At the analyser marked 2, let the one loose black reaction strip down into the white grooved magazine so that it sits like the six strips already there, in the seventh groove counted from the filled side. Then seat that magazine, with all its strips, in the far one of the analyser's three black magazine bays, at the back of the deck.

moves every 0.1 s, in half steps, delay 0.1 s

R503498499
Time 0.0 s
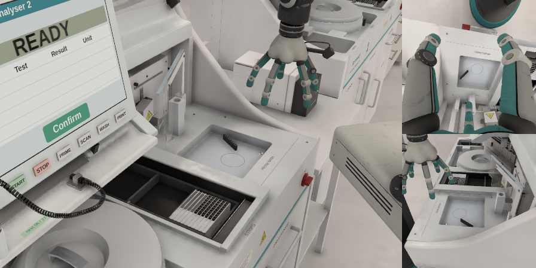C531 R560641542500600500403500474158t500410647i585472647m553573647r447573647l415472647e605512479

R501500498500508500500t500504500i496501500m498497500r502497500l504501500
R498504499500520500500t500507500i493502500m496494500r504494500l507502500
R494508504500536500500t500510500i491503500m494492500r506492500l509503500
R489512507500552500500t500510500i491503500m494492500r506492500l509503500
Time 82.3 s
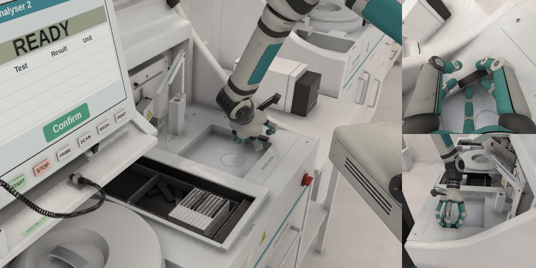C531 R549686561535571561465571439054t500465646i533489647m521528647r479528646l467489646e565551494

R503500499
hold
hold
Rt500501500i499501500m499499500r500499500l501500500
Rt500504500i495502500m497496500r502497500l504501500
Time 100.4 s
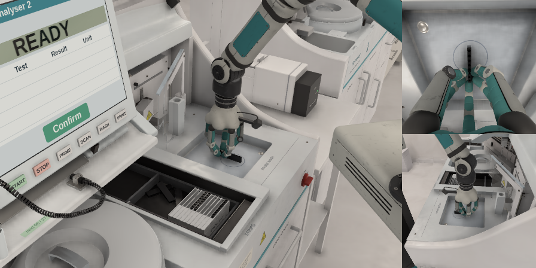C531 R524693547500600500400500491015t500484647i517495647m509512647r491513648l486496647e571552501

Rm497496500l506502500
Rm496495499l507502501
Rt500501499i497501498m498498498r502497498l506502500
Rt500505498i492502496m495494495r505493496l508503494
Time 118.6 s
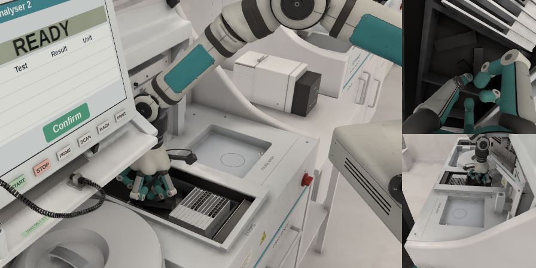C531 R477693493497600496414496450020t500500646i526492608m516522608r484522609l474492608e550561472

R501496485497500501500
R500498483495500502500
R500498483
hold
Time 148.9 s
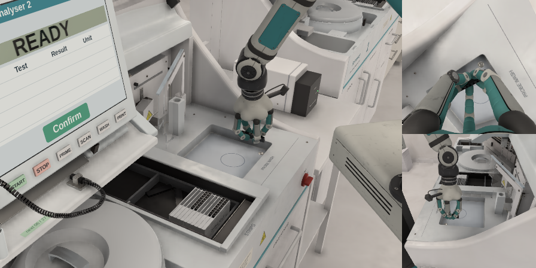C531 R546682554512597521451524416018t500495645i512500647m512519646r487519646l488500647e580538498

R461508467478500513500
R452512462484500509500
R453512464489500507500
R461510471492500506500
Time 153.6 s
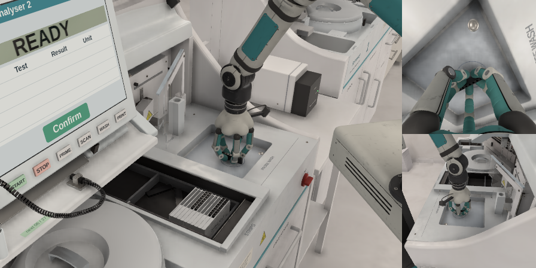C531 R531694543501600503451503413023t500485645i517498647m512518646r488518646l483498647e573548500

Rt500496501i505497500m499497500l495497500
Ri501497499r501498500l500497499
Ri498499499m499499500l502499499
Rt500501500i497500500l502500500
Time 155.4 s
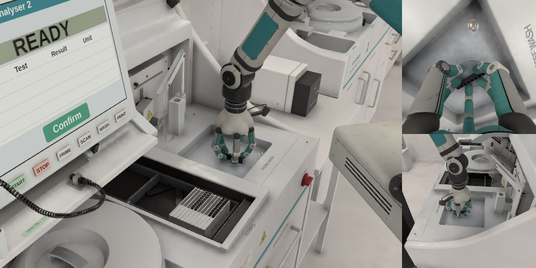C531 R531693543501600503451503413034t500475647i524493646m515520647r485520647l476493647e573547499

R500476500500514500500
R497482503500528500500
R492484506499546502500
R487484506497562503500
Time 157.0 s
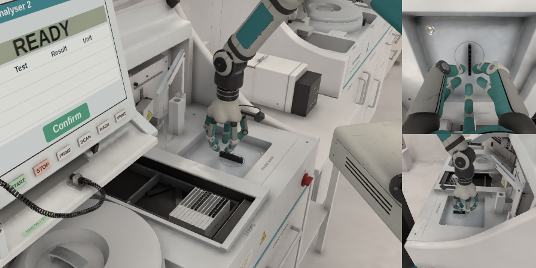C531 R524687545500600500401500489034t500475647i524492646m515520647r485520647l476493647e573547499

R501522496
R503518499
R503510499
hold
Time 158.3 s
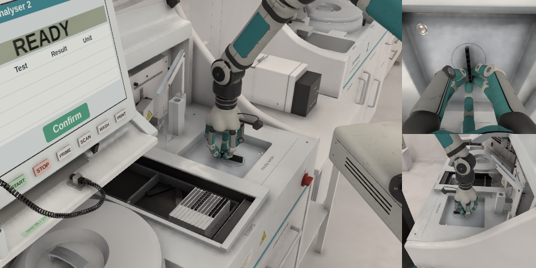C531 R524693545501600500401501489017t500485647i518494647m510514647r489514647l484495647e571551500

Rm497495499r501500499l506502499
R503498499t500499499i500499499m496495499r500500499l506502499
Rm499500499l507502500
Rm500501500l506502502
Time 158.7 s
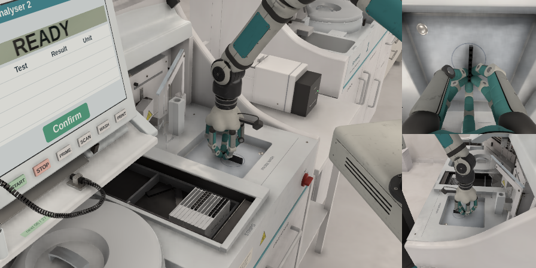C531 R524693545501600500401501489013t500484647i519494647m507509647r491513647l490497647e571551500

Rt500503498i495501497m497496497r503496497l505502496
Rt500507496i490503495m493491494r506491495l509503491
Rt500510495i486504493m490487491r509488493l513504488
Ri488503494m491489492r507490494l512505490
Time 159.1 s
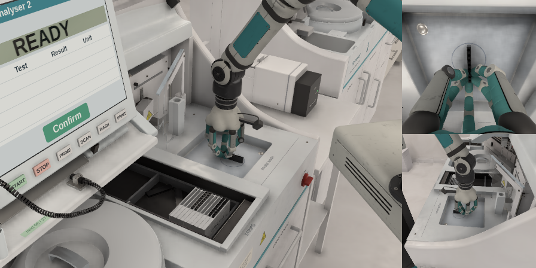C531 R524693545501600500401501489009t500486645i516496645m507508646r492510645l493497647e571551500

Rt500508496i491501496m491491493r506493495l511505492
Ri491500496l510505493
Rt500506496i493499497m492493494r505495496l508504494
R503494499t500505497i495498498m493494495r504496497l506504496
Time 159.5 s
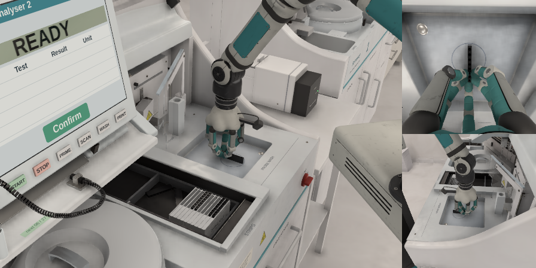C531 R524693545501600500401501489007t500487646i515497645m507507646r492509645l493497646e571551500

R503476499
R503456499i495497498l507504495
R503446492499498502500i494497498m492495495
R502446484500494500500
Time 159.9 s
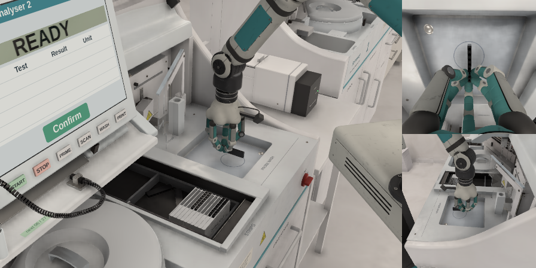C531 R524686545500600500401500488008t500486645i515496645m507507646r492509645l492497646e572548499

R501456468500474500500
R500470451500452500500
R498480429500432500500
R497484412497418501500t500507496i492497496m491494494r505495496
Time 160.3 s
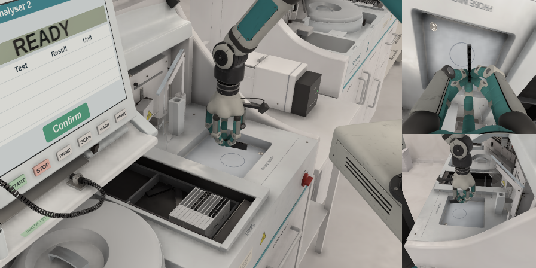C531 R524678537500600500407500462008t500486645i515496645m507507646r492509645l492497646e575539493

R497488401497410503500t500508496i491497496m490493493r506494495l509505494
R498494397496408505500t500509495i490497495m489492492r507492494l510505493
R498496397495410507500
R498496406495414507500l509505494
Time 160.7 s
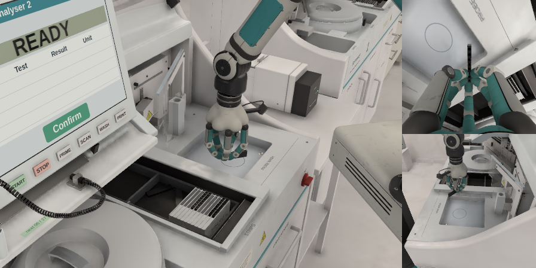C531 R522677515498600498453497412007t500487645i515496645m507507645r492509645l492497646e574532484

R499496421496426505500l508505495
R501498437497442503500
R501498456497460503500
R501498473497474503500i490496496l509505494
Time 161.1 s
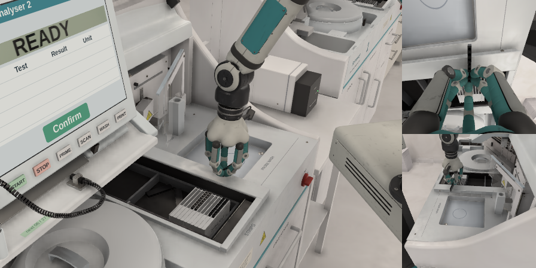C531 R522676498497600494502494400007t500487645i515496645m506507645r492509645l492497646e573529476

R502498488499488502500
R501498496
hold
hold
R492498482t499509495i490495496m489493493
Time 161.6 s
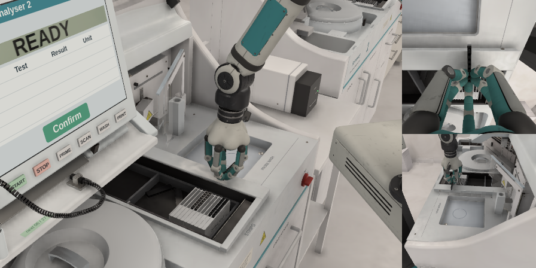C531 R522676496496600493511494401007t500487645i515496645m506507645r492509645l492497646e573528475

R480496461
R470496442
R463496432497500501500
R464496430
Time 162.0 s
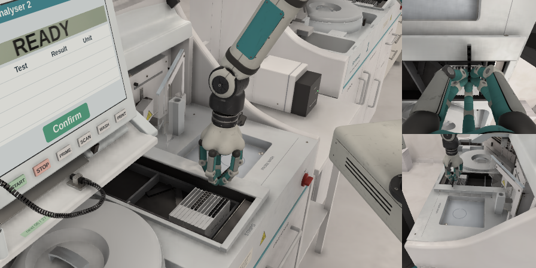C531 R517676488496600493511494401007t500487645i515496645m506507645r492509645l492497646e571528470

R469500438499502502500
R481512459
R492522482
R499514497
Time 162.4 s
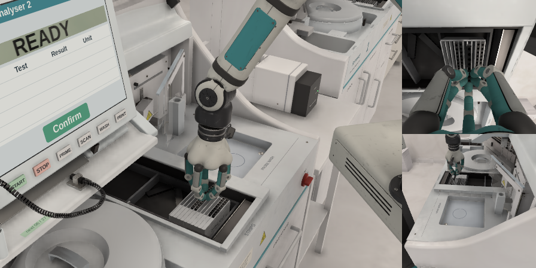C531 R510677476496600493510493401007t500487645i515496645m506507645r492509645l492497646e567530464

Rt499510494i491495496m488493492
R504498499
hold
R503500499
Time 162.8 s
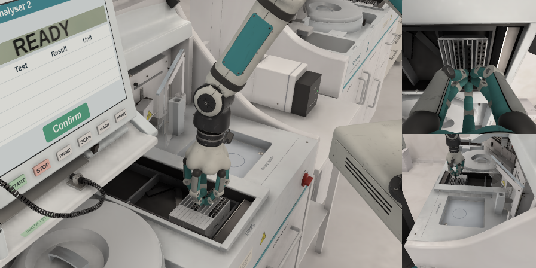C531 R509679475495600492510493401007t500487645i515496645m506507645r492509645l492497646e566531464

R501506498
R501510498
R503512499
R503512499
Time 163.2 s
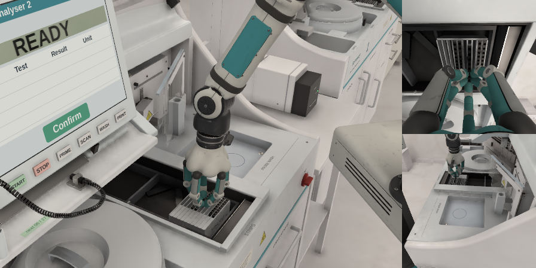C531 R509681475495600492510493401007t500487645i515496645m506507645r492509645l492497646e565532464

R505508498
hold
R508500496
R508500496
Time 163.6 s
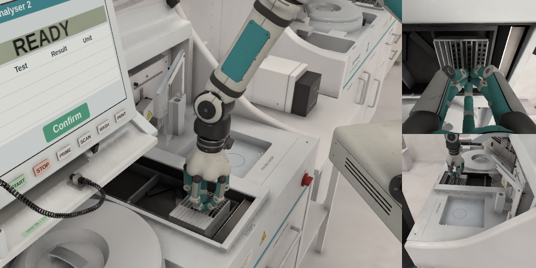C531 R510683475495600492510493401007t500487645i515496645m506507645r492509645l492497646e564533465

R505500498
R503500499
R502504501
R500504500
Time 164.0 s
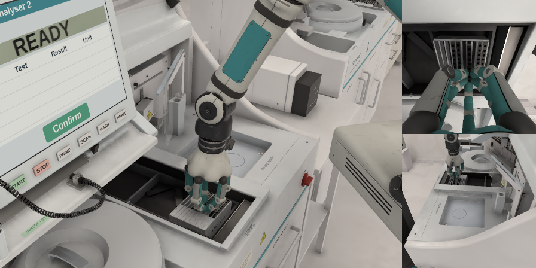C531 R510683474495600492510493401007t500487645i515496645m506507645r492509645l492497646e564533465

R500502500
hold
Rt499509495r507491494l508504495
hold
hold
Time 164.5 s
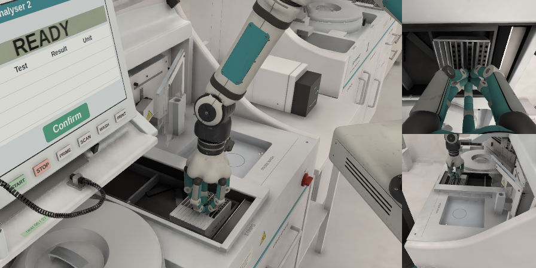C531 R510684475495600492510493401007t500487645i515496645m506507645r492508645l492497646e563534465

R504498501
R505498504t499507496i494499497m492494495r506494495l506503496
Rt500503499i498499500m497498499r502498499l502501499
Rt500499500i500499500m500501500r500501500l499500500
Ri500499500
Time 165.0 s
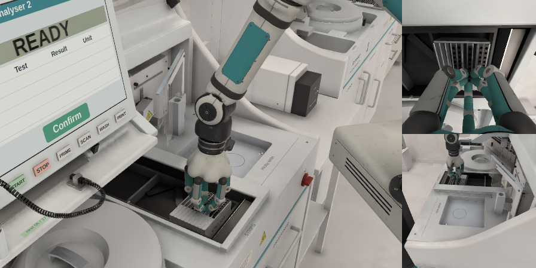C531 R510684475495600492510493401008t500486646i515496645m507507646r492509645l492496646e563534465

Rt500499499i500499499m500501499r499501499
Ri501499499l499500499
Rt500497500i503498500m501503500r498503500l497499500
Rt500497500i503498500m502503500l496499500
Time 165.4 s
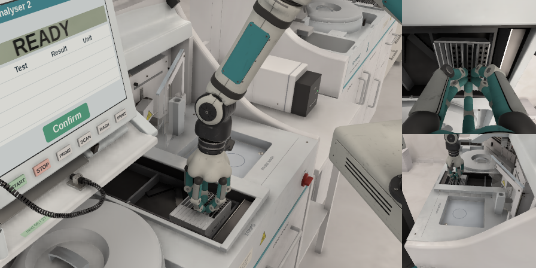C531 R510684475495600492510493401011t500484645i517496645m508509645r491510644l491496646e563534465

Rt500497500i503498500
Rm502502500l497499500
Rt500500501i501499501m502504501r499502501l495499500
Rt500500501m502504501r499503501l494499500
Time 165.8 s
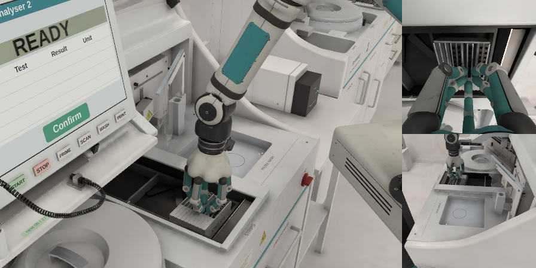C531 R510684475495600492510493401017t500481645i520494645m509511645r490512645l487495646e563534465

Ri499500501
Rr499502501
Rt500499500i498501500
hold
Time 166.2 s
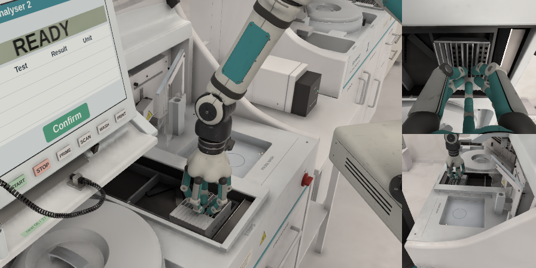C531 R510684475495600492510493401021t500481646i520494646m511515646r489515646l482494646e564534465

hold
Rt500499501
Rt500498501
hold
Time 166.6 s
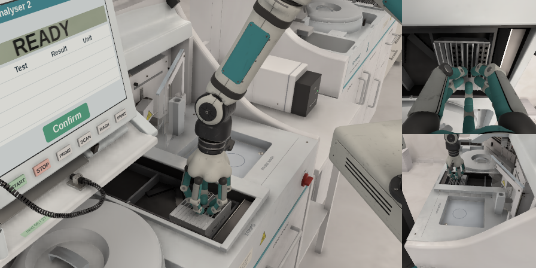C531 R510684475495600492510493401022t500481646i518494646m511515646r488515646l481494646e564534465

hold
hold
R499486502500502500500t500494501i504499500m503504500r498504500l496499500
R494474504500508500500t500489501i507498500m505507500r496507500l493498500
R486476510501526498500t500490500i510497500m506508500r494508500l491497500
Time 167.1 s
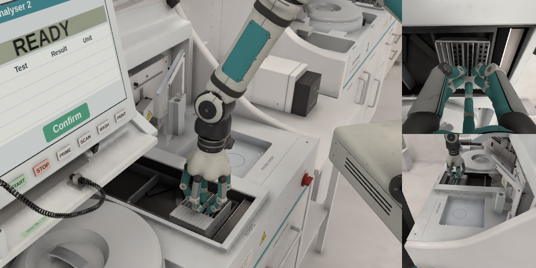C531 R510682476495600493508493401027t500477647i520494646m512517646r488517646l480494646e564533465

R475486517501544496500t500495500i507497501
R464490523504558495500
R458490529504568495500
R455488531502572494500i501500500
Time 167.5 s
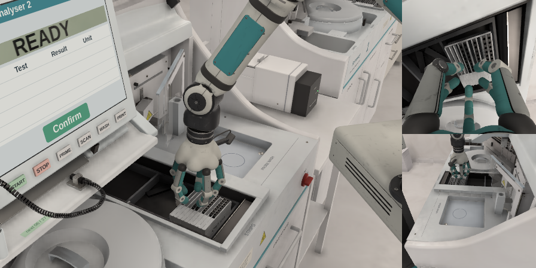C531 R503679480496600496472495404043t500470647i528491647m517524646r482523646l472491646e564534465

R456490529502572494500
R462490524504562495500
R470492519503550497500
R481494512503536499500
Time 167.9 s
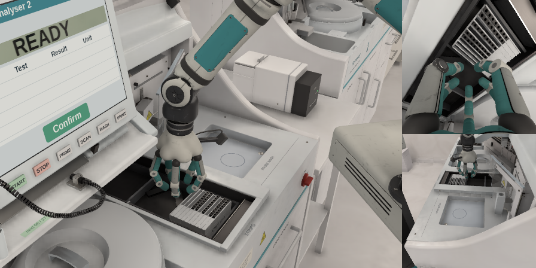C531 R493678486499600499429499430044t500470647i528491646m518524646r482524646l472491646e560539467

R489496507503522499500
R497496503500510500500
R500496500
hold
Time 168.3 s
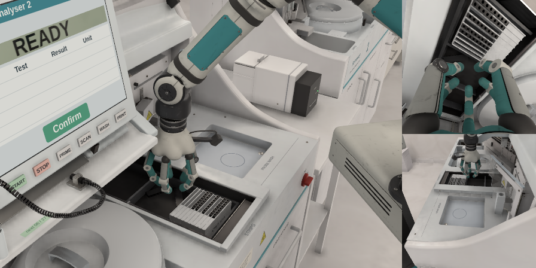C531 R491677488500600500419500441044t500470647i528491646m518524646r482524646l472491646e559541467

hold
R498504506500502500500t500503499i499500500m499499500r501500500l501500500
R493510514501504498500t500506499i495501500m497496500r503497500l504501500
R490514517499504497500t500509499i492503500m495494500r505494500l507502500
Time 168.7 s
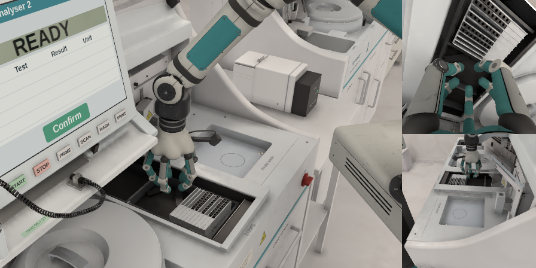C531 R490678489500600500419500442042t500471647i528491646m517523646r482524646l472491646e559541468

R490512517499506497500t500511500i490503500m494492500r506492500l510503500
R491512518501506498500t500510500i489504500m493491500r507491500l511504500
R491512518501504498500t500501500i496501499m498497499r502497499l503501499
R490512517498504499500t500505498i491503496m495492496r505493496l508503496
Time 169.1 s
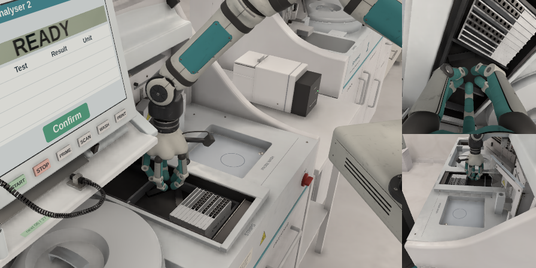C531 R487681494502600499416502445020t500484646i517494647m511515647r489515647l482494647e556547470

R487512519498506499500t500502500i498501500m499498500r501499500l502501500
R490512517501506498500i498501501m499498501r501498501l502501501
R492512516501504498500l501500502
R493514514t500502499i497501499m498498499r501498499l502501499
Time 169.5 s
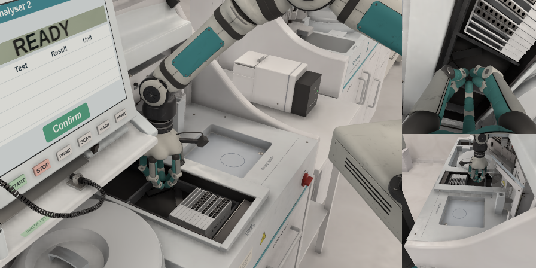C531 R484685498504600498414503448014t500485646i514496646m509512646r491513646l485495646e554552473

R495518513500502500500t500506497i491503495m495493495r505494495l508502495
R497520509500502500500t500499500i499500500m499500500r500501500l501500500
R500520506t500498502i502499502m501502502r500501502l499499502
R501518503t500498502i503499502m502502502
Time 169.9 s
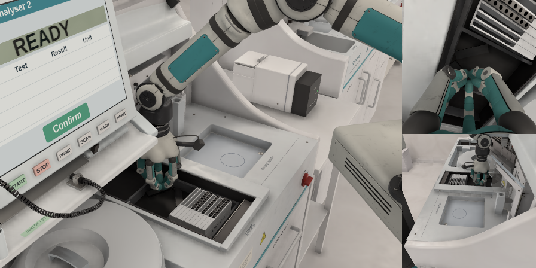C531 R483689501505600498414503450010t500487645i511496646m507510645r492511645l488496645e552558475

R502516501
R502512501
R502510501
hold
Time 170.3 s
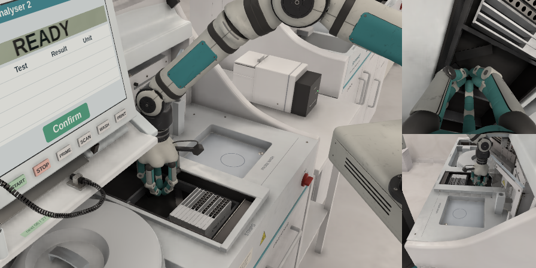C531 R483693501505600498414503450013t500486647i513496647m508511647r492512647l486495647e551561476

Rr499500500
hold
Rr498501501
R501500496l499500500
R500500489r497501501
R499498480
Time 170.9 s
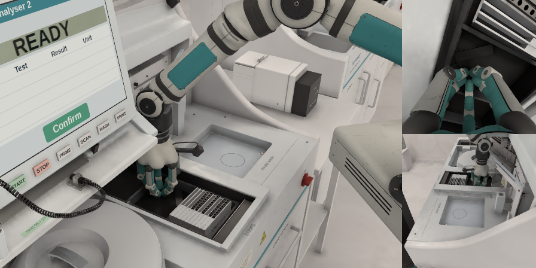C531 R482694501504600498414503450012t500486647i513496647m509511647r492511646l487495646e550562476

R500498477r498502501
R500498477
R502498475497500501500
R505498474
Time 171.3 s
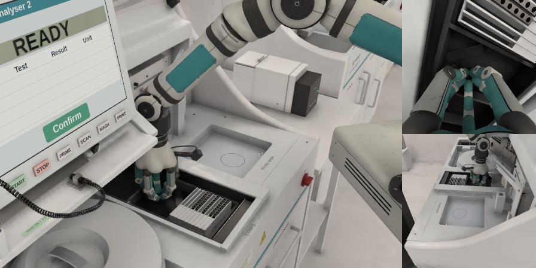C531 R482693496504600498414503450013t500486647i513496647m509511647r491511647l486495647e550561473

R507500475497500501500r500502501
R505500474
R505500474497500501500
R508500473
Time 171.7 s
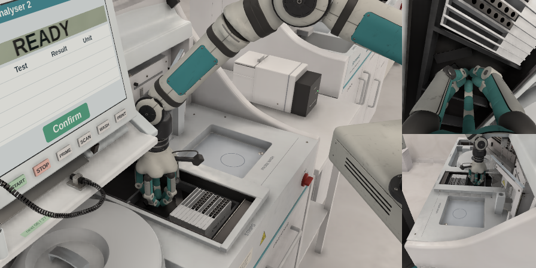C531 R482693491503600496414501450013t500486647i513496647m509511647r491511647l486495646e550559471

R508500473497500501500r501502501
R506500477
R505500485497500501500
hold
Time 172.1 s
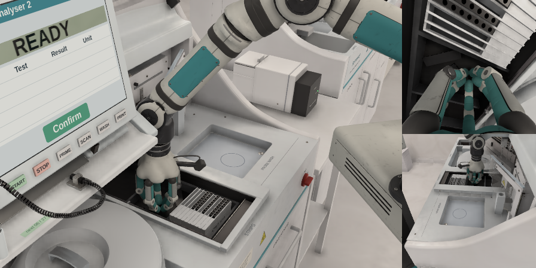C531 R483693486503600495414500450013t500486647i513496647m509511647r491511647l486496646e550557469

hold
Rr500502501
Rl500500501
R502498501
R502490501
R502482501500502500500t500499499i501500499m501501500r498503500l498500500
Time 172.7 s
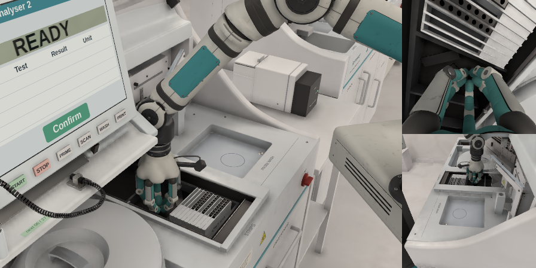C531 R483693485502600494414499450013t500486647i513496647m509511647r492512647l487496647e550557469

R501482503502510501500t500495500i505499500m503504500r497503500l495499500
R502488507504520501500t500492500i508497500m505507500r495505499l492498499
R500492513506532500500t500490500i510497500m506509500r494507499l490496499
R498494518508542501500t500489500i511496500m507509500r493508500l489496500
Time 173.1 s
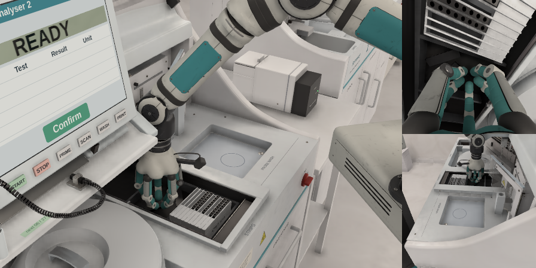C531 R483691487501600496408500460024t500480647i518494646m512516646r489516647l481494646e551555469

R496492518508546503500t500489500i511496500m507510500r493509500l489496500
R495490513506548502500t500492500i509497500r494507500l491497500
R497488509502548501500t500495500l495498500
R497486508500546500500
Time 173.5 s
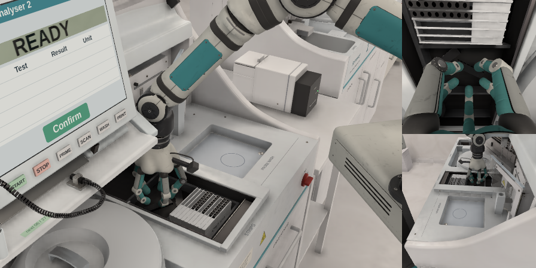C531 R481689491500600500400500495048t500468647i530490646m519526646r481525646l470490646e551554469

R497484509500546500500
R497484508500544500500
R498488506500536500500
R499490504502526501500
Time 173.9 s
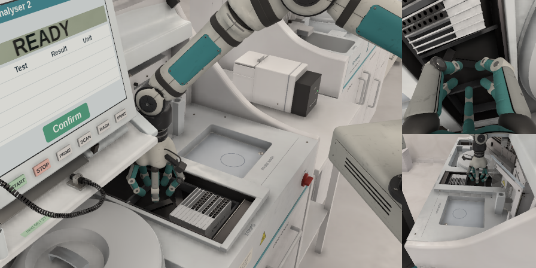C531 R480686493500600500404500529051t500466647i532490646m520527646r480527646l469490646e552554470

R500494500502514501500
R501496498500504500500
R503498499
hold
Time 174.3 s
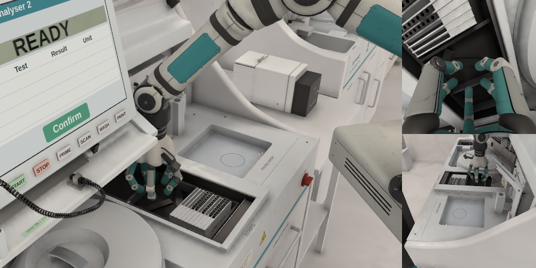C531 R480686493500600501407500538051t500466647i532490646m520527646r480527646l469490646e552554470

R505500498
R506510496
R507522492
R508528490
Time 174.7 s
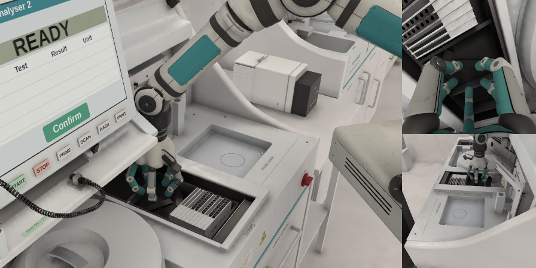C531 R480688493500600500407500537051t500466647i532490646m520527646r480527646l469490646e552554470

R509526493499500502500
R508520496
R505514498
R501510498
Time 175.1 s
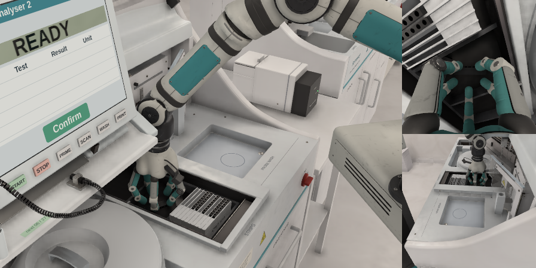C531 R481693492500600500407500537051t500466647i532490646m520527646r480527646l469490646e550557470

R501508498500500500500
R503506499r500503501
hold
Rr500505502
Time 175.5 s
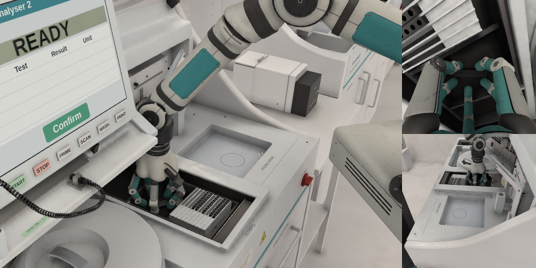C531 R481695491500600500407500538049t500466647i532490646m520527646r480524646l469490646e550559470

hold
Rt500502500i499500500m499499500r501502501l501500500
Rt500505500i496501500m497497500r503498500l504501500
Rt500505500r504497500
Rt500505500i496502500m498496500r504497500l504502500
R503498499t500505500i496502500m498496500r503497500l504502500
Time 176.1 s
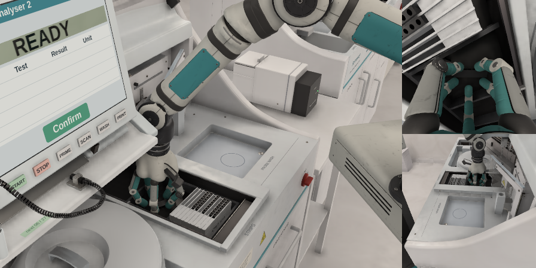C531 R481695492500600500407500538043t500470647i529490646m518525646r483523646l471490646e550559470

Rt500505500i496502500m498496500r503496500
Rt500500499i496501500m497496500r503496500l504501500
Rt500499500i495501500m497496500r503496500l505501500
Ri501500500m497496500r503496500
